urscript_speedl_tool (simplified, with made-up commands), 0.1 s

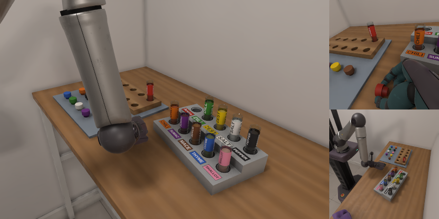R -123 410 593, -51 68 52, 71 0 70, 12, tips 15 28 124, 16 64 125, 7 45 63, -10 43 56, -22 42 51. Base. Camera 435, 1 48 88, 100 -2 0

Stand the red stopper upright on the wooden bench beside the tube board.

speedl(in_tool([-0.009, 0.000, 0.010, 0.00, 0.00, 0.00]), a=5)
rq_move(255)
set_thumb([0.000, 0.000, 0.000])
set_index([0.000, 0.000, 0.000])
set_middle([0.000, 0.000, 0.000])
set_ring([0.000, 0.000, 0.000])
set_little([0.000, 0.000, 0.000])
set_base([0.000, 0.000, 0.00])
